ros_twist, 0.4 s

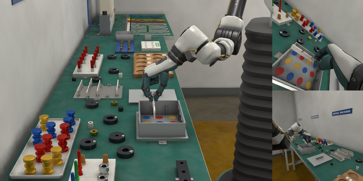R 592 -365 98, 2 -9 -100, 42 -91 9, 0, tips 15 40 124, 24 54 125, 6 53 126, -10 42 56, -22 42 51. Base. Camera 1681 34 551, -86 -37 -35, -39 92 0

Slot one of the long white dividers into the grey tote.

twist: {linear: {x: -0.001, y: 0.001, z: -0.007}, angular: {x: 0.02, y: -0.10, z: 0.02}}
gripper: {position: 0.000}
thumb: {thumb_x: 0.000, thumb_y: 0.000, thumb_z: 0.000}
index: {index_x: 0.000, index_y: 0.000, index_z: 0.000}
middle: {middle_x: 0.000, middle_y: 0.000, middle_z: 0.000}
ring: {ring_x: 0.000, ring_y: 0.000, ring_z: 0.000}
little: {little_x: 0.000, little_y: 0.000, little_z: 0.000}
cmd_vel: {linear: {x: 0.000, y: 0.000}, angular: {z: 0.000}}
